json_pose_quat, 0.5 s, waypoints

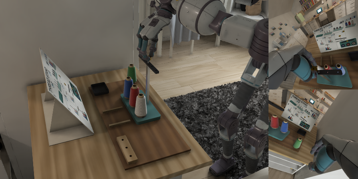R 435 -483 202, 1 0 -100, 92 -39 1, 31, tips 22 32 153, 33 84 155, 9 84 154. L 666 -194 293, 0 0 -100, -98 -22 0, 16, tips 22 -39 153, 33 -76 154, 9 -76 154. Camera 1340 646 807, -49 -68 -54, -81 58 0
{"right": {"position": [0.435, -0.483, 0.202], "rotation": [0.001, 0.834, 0.552, 0.003], "gripper": 0.031, "thumb": [0.022, 0.032, 0.153], "index": [0.033, 0.084, 0.155], "middle": [0.009, 0.084, 0.154]}, "left": {"position": [0.666, -0.194, 0.293], "rotation": [0.001, -0.780, 0.626, 0.001], "gripper": 0.016, "thumb": [0.022, -0.039, 0.153], "index": [0.033, -0.076, 0.154], "middle": [0.009, -0.076, 0.154]}}

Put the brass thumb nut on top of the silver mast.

{"right": {"rotation": [0.001, 0.833, 0.553, 0.005]}, "left": {"position": [0.660, -0.202, 0.281], "gripper": 0.001, "thumb": [0.023, -0.049, 0.150], "index": [0.033, -0.072, 0.153], "middle": [0.009, -0.071, 0.152]}}
